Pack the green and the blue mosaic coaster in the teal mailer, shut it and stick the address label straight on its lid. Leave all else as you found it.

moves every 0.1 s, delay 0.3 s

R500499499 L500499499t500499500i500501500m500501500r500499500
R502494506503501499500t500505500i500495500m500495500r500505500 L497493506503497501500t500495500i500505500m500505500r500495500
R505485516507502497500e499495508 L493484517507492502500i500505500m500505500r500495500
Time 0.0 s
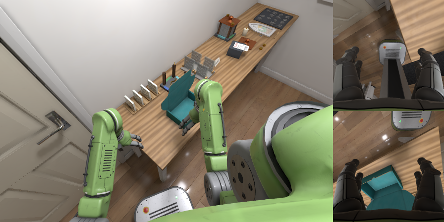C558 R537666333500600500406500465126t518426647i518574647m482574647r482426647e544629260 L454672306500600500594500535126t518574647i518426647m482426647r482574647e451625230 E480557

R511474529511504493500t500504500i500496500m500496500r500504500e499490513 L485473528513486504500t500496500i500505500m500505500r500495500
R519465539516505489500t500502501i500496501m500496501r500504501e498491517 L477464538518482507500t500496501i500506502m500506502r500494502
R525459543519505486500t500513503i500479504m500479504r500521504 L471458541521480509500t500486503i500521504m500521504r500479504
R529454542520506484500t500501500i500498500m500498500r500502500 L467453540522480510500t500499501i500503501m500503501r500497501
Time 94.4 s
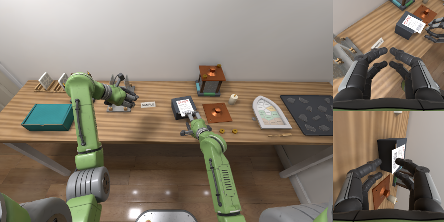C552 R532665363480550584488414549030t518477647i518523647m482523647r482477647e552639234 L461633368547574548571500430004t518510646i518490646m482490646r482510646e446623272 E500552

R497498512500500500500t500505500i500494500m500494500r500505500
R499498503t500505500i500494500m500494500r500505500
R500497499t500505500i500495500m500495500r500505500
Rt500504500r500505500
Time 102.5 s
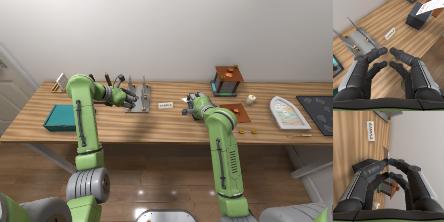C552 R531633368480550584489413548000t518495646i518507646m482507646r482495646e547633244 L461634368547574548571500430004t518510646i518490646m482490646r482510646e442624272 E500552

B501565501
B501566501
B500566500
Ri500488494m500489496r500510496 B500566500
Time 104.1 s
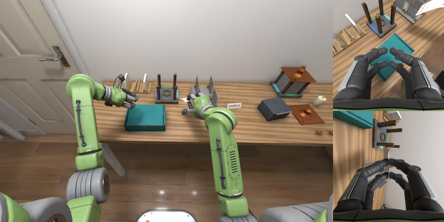C552 R531633368480550584488413549000t518495646i518507646m482506646r482495646e552633244 L462634368547574548571500430004t518510646i518490646m482490646r482510646e447624272 E500552

B500519500
B500513500
B500506500
hold
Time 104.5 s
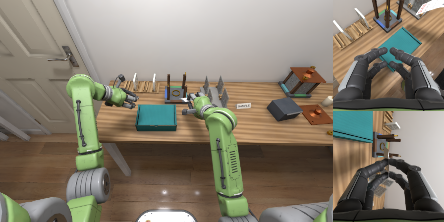C552 R532633368480550584488413549000t518495646i518507646m482506646r482495646e551633244 L462634368547574548571500430004t518510646i518490646m482490646r482510646e446624272 E500552

hold
hold
hold
hold
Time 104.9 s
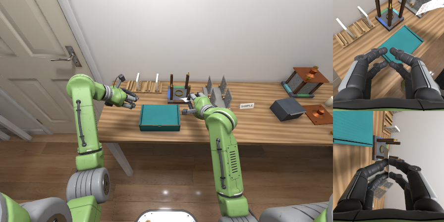C552 R532633368480550584488413549000t518495646i518507646m482506646r482495646e552633244 L462634368547574548571500430004t518510646i518490646m482490646r482510646e447624272 E500552

R497500499 L499500500500501500500
R488502499499502500500 L501504504500506499500
R477506500498505500500 L503509510501512499500
R465510501498507500500 L503514517501519499500
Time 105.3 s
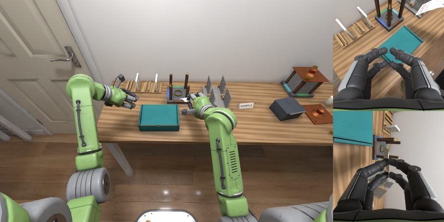C552 R531633368480550584488413548000t518495646i518507646m482506646r482495646e551633244 L461634368547574548571500430004t518510646i518490646m482490646r482510646e446624272 E500552

R456512502497508499500 L503518522501524498500
R452512502496509499500 L504519524502526498500
R451513501496509500500 L504519523502525498500
R453514500497508500500 L504515518501520499500
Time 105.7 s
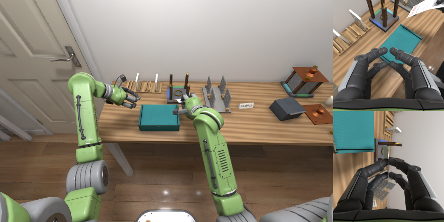C552 R522636368485552584491414551000t518495646i518507646m482506646r482495646e550633247 L463638373556574539558499419004t518510646i518490646m482490646r482510646e443622279 E500552

R458515500498506500500 L504510512501515499500
R468515499 L503504505501508500500
R478515498499501501500 L502500500501502500500
R490509498
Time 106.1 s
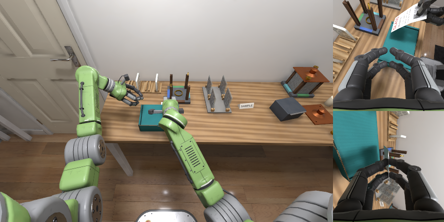C552 R501642368497556582497417556000t518495646i518507646m482506646r482495646e543632254 L465646382568571517525499403004t518510646i518490646m482490646r482510646e440614296 E500552

hold
R501499499m500489494r500511495
hold
hold
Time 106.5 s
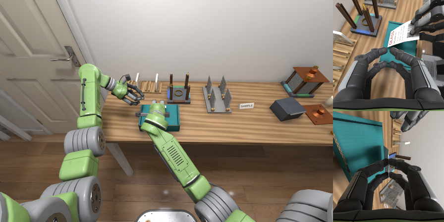C552 R491648368500558582500418558000t518495646i518507646m482506646r482495646e538632258 L465648383570570513518500402004t518510646i518490646m482490646r482510646e439612300 E500552

hold
hold
hold
L502498499
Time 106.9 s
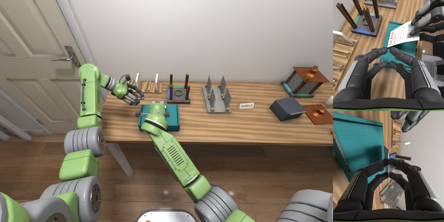C552 R491648368500558582500418558000t518495646i518507646m482506646r482495646e538632258 L465648383570571513518500402004t518510646i518490646m482490646r482510646e439612300 E500552

hold
L501499499
hold
R501504499
R501512498501500500500
R502517496
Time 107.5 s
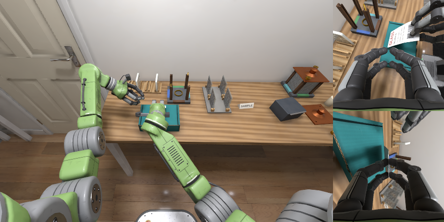C552 R491648368499558582500418558000t518495646i518507646m482506646r482495646e538632258 L466648383570571513518500402004t518510646i518490646m482490646r482510646e439612300 E500552

R502518494
R501517493
R501516492
R501514493
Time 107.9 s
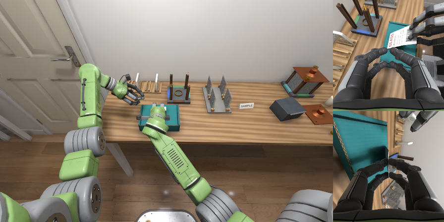C552 R491655367500557582500418557000t518495646i518507646m482506646r482495646e539634256 L465648383570571513518500402004t518510646i518490646m482490646r482510646e439612300 E500552

R501512493
R501509494
hold
hold
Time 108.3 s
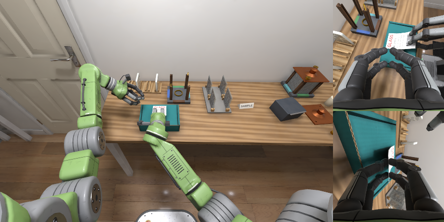C552 R491661365500557582500418557000t518495646i518507646m482506646r482495646e541635254 L465648383570571513518500402004t518510646i518490646m482490646r482510646e439612300 E500552

hold
L512503499500503499500
L525508500501506497500
L537513501501508496500
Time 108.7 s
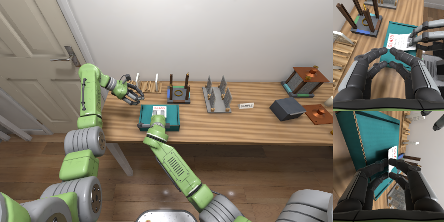C552 R491663364500557582500418557000t518495646i518507646m482506646r482495646e541636254 L465648383570571513518500402004t518510646i518490646m482490646r482510646e439612300 E500552

R501500499 L544516501501509495500
L541518501501509495500
L534519500500507496500
L521519499
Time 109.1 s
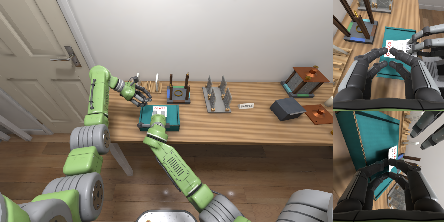C552 R491663364500557582500418557000t518495646i518507646m482506646r482495646e541636254 L480653384575566505507500400004t518510646i518490646m482490646r482510646e444612304 E500552

L510518498501501499500
L504515498
L501511499
L500506499
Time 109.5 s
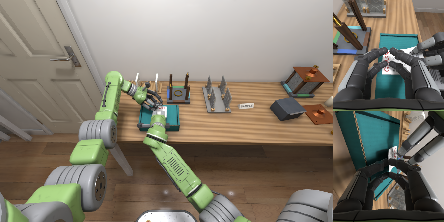C552 R491663364499557582500418557000t518495646i518507646m482506646r482495646e541636253 L490662384578563500500500400004t518510646i518490646m482490646r482510646e447611307 E500552

hold
hold
R501499499t500504498i500494497m500494497r500506497 Lm500498501
R501498499t500499500i500499500m500499500r500500501
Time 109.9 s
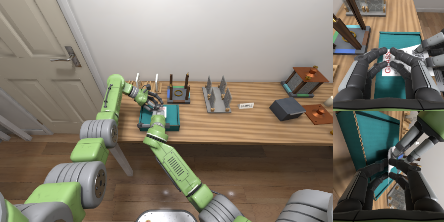C552 R491663365499557582500418557000t518495646i518507646m482507646r482495646e541636254 L490664385578563501500501400004t518510646i518490646m482491646r482511646e447611309 E500552

R501497498i500501500m500501500r500499500
R501497498t500498500i500502500m500502500r500498500 Lm500497502
Rt500499499i500503500m500502500r500498499 Lr500498501
Rt500498499i500503500m500503500r500498499 Lm500496502
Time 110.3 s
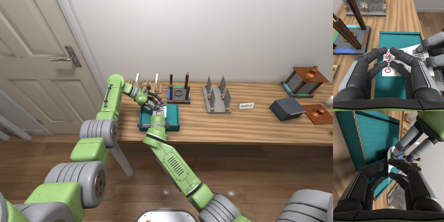C552 R491662365500557582500418557000t518493646i518507646m482507646r482494647e541636254 L490664385578563501500501400004t518510646i518490646m482491646r482511646e447611309 E500552

R500498498t500492499i500509500m500509500r500490499
Rt500484500i500514501m500514501r500483499 Lr500498500
Rt500483499r500482498 Lm500496502
Rt500487499m500508500r500487498 Lm500495502
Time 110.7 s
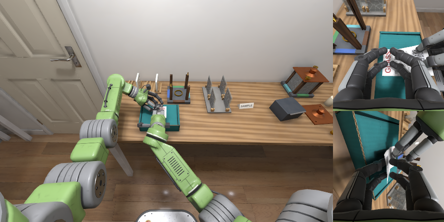C552 R491662364500557582500418557008t518488647i518511646m482511646r482488647e541636254 L490663385578563501500501400004t518510646i518490646m482491646r482511647e447611309 E500552

Rr500492498
R500499495i500498499m500498499r500495499 Lr500497499
R500500494t500505499i500492497m500492498r500504499 Lm500494502r500496499
R500500494t500510499i500487496m500487497r500511498
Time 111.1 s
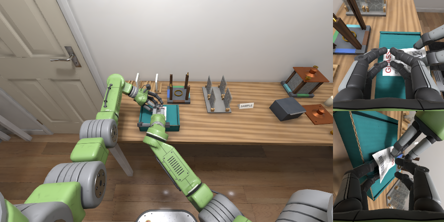C552 R491662365500556583500417556035t518471646i518523647m482523647r482474646e540636254 L490663385578563500500500400004t518510646i518490646m482492646r482511647e447611309 E500552

Rt500511498i500487496m500487496r500513497 Lm500493502
Rr500510498
Rt500504500i500496500m500496500r500506499 Lm500493503
Rt500501501i500501502m500500502r500502501 Lm500493503r500499500
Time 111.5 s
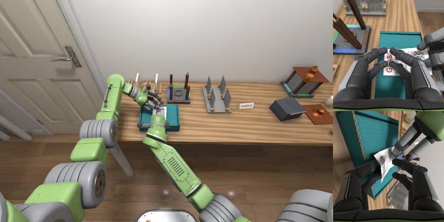C552 R491662364499557582500418557017t518479645i518512643m482512644r482481645e541636254 L490664385578563501500501400004t518510646i518490646m482492646r482509646e447611309 E500552

R500499498t500499501i500503502m500503502r500498501 Lm500492503
Rt500499501i500503502m500502502r500498501
Rm500502502 Lr500500501
Rt500498501i500510502m500510502r500495501
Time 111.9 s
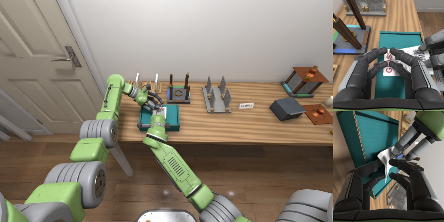C552 R491661364500557582500418557012t518482645i518509644m482509644r482485645e541636254 L490664385578563501500501400004t518510646i518490646m482491646r482509646e447611309 E500552

Rt500495501i500513502m500513501r500491501 Lm500491503r500501500
Ri500511501r500490501
R501500500r500492500
Rr500495500 Lm500491504
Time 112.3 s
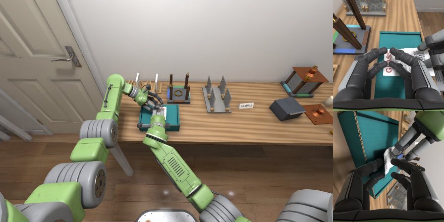C552 R491661364499557582500418557023t518479646i518518646m482518646r482480646e541636254 L490664385578563501500501400004t518510646i518490646m482491646r482508646e447611309 E500552

Lm500490504r500502501
Rr500499500
hold
R500500499r500501500
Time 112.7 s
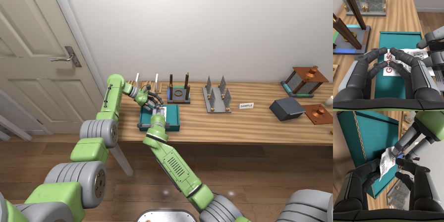C552 R491661364499557582500418557031t518476647i518524646m482524646r482473647e541636254 L490664385578563501500501400004t518510646i518490646m482491646r482509646e447611309 E500552

R500500498r500503500 Lm500489504
hold
R501499498 Lm500489505r500503501
R501499498 Lm500488505
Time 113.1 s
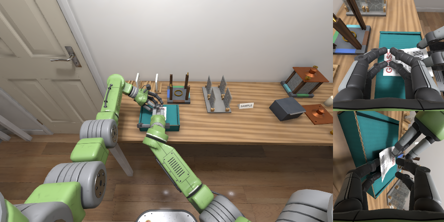C552 R491662363499557582500418557032t518476647i518524646m482524646r482474647e541636254 L490664385578563501500501400004t518510646i518490646m482491646r482509646e447611309 E500552

hold
R500500499 Lr500502501
R500500499
R501500499 Lm500487504
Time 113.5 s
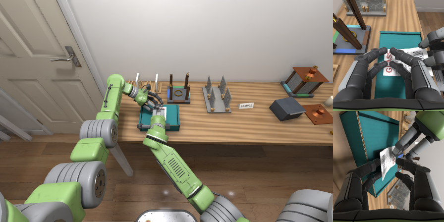C552 R491661363499557582500418557032t518476647i518524646m482524646r482476646e541636253 L490664385578563501500501400004t518510646i518490646m482491646r482510647e447611309 E500552

R501500499
hold
hold
Lr500501501
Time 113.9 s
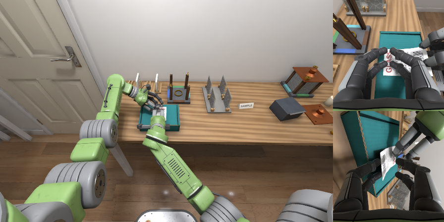C552 R491661362499557582500418557032t518476647i518524646m482524646r482476646e541636253 L490663385578563501500501400004t518510646i518490646m482491646r482510647e447611309 E500552

Lm500487504
Lm500486505
hold
hold
Lm500486504
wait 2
R501500498
R501499496 Lr500502500
R500499494
R500499491
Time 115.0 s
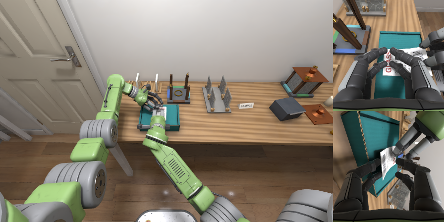C552 R491661362499557582500418557032t518476647i518524646m482524646r482476646e541636253 L490663385578563501500501400004t518510646i518490646m482490647r482510647e447611309 E500552

R502497487500499500500
R504495485499497500500
R510493490498492500500
R517493497497487499500
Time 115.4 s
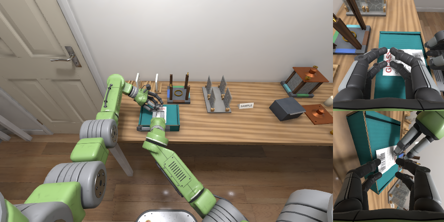C552 R491661358499557582499418557032t518476647i518524646m482524646r482476646e544636250 L490664385578563501500501400004t518510646i518490646m482490646r482511647e447611309 E500552

R519492502498484499500
R518493505498483500500 Lr500500501
R517495507498483500500
R515497509498483499500 Lm500486505r500499500
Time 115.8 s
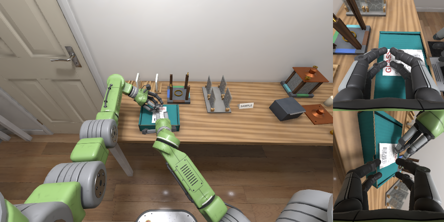C552 R497658356486560579488420559032t518476647i518524646m482524646r482476646e549635245 L490664385578563501500501400004t518510646i518490646m482490646r482511647e447611309 E500552

R514498510499482499500
R513499511499480499500
R513501512499478499500
R513501513499476499500
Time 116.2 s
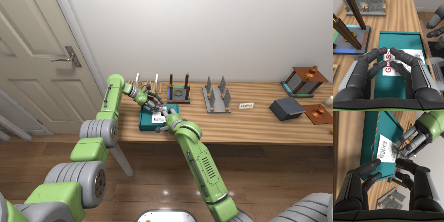C552 R503656359466562571473422556032t518476647i518524646m482524646r482476646e550634245 L490663385578563501500501400004t518510646i518490646m482490647r482510647e447611309 E500552

R513502515499474499500
R514502517499472499500
R515502518499471498500
R515501518499470498500
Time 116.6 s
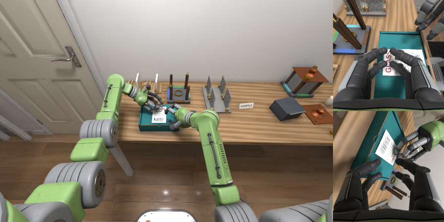C552 R508657365445564554453423544032t518476647i518524646m482524646r482476646e550633256 L490663386578563501500501400004t518510646i518490646m482490647r482510647e447611309 E500552

R514501518498471499500
R513501516498474499500 Lr500499499
R510501513499479499500
R507500510500485499500
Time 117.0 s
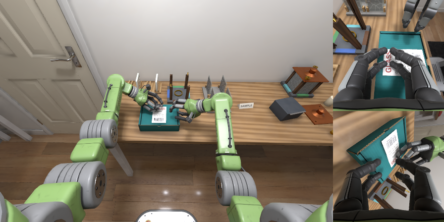C552 R513658371430566528439425523032t518476647i518524646m482524646r482476646e553628274 L490663385578563501500501400004t518510646i518490646m482490647r482510647e447611309 E500552

R504499505500492499500
Lr500501501
Lm500484505
hold
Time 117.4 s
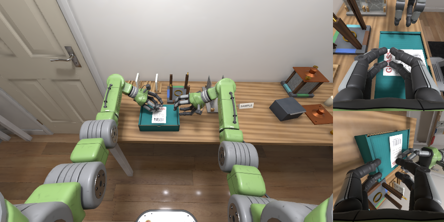C552 R517658375426566506434425505032t518476647i518524646m482524646r482476646e557618294 L490663385578563501500501400004t518510646i518490646m482491646r482509646e447612308 E500552

hold
hold
R497506500t500505500i500495500m500495500r500505500
R494511499
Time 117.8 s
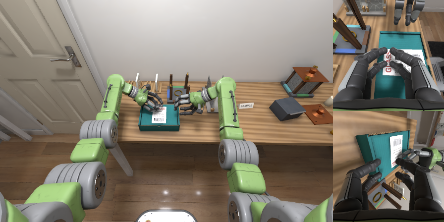C552 R517658375426567506433426505032t518476647i518524646m482524646r482476646e557618295 L490663385578563501500501400004t518510646i518490646m482490647r482510647e447612309 E500552

R494513499t500505500i500495500r500505500
R496513499500501499500t500504500i500495500m500495500r500505500 L501505498
R498511500t500504499i500495499m500495499r500505499
R500510500t500511495i500484494m500484494r500516494 L501504498
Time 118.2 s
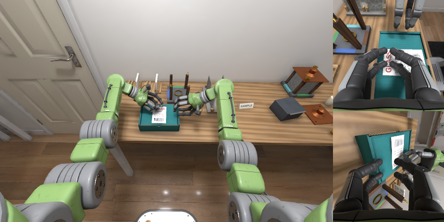C552 R516661375426567506433426505023t518481647i518520646m482520646r482479647e556619294 L490663385578563501500501400004t518510646i518490646m482490647r482510647e447612309 E500552

Rt500502499i500497499m500498499r500503499 Lr500500499
R500502500t500503500i500496499m500496499r500504499 L500504498499499501500
Rt500495503i500507503m500507503r500493503 L492503497499491506500r500500499
R500500499t500495503r500494503 L486502497499484510500r500500501
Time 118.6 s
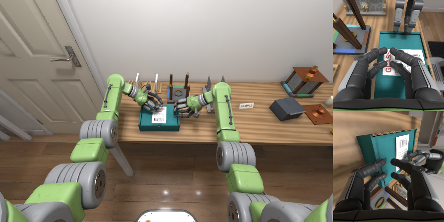C552 R515666375426567507433426506003t518489644i518509643m482509643r482491643e555620294 L490663385578563501500501400004t518510646i518490646m482490647r482510647e447612309 E500552

Rt500493502i500505502r500493503 L496503496499487508500r500500501
Rt500493502m500502501r500493502 L511504497m500492501
Rr500494502 L522504498m500496501
Rt501494502r500494502 L528504498m500499500e512504501
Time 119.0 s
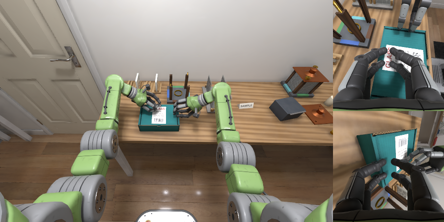C552 R515665375426567507433426506011t518488646i518514646m482515646r482488645e555620294 L487663385571570511515501401004t518510646i518490646m482483649r482510646e447617302 E500552

Rr500494502 L528504498m500501500e511503501
Rt500494502e500500501 L524503498m500503500e510502502
Rt500493502r500493502 L514500498m500504500
L505497495m500505500
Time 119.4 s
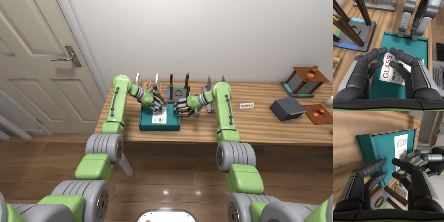C552 R515664375426567507433426506014t519486646i518515646m482516647r482486646e556620294 L496662385569571513517502401004t518510647i518490646m482481649r482510647e452618300 E500552

L500497480m500505499
Rr500492503 L498499466m500506498
Rt500492502 L499503472m500504498
Rr500491503 L498505488
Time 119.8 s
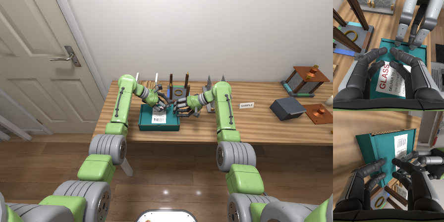C552 R515664375426567507433426506014t519486646i518515646m482516647r482486646e555620293 L501662381569571512517501401004t518510647i518490646m482486649r482510647e454621296 E500552

L491504498
L483502500
L477502500
Rt499493502r500491502 L474502500
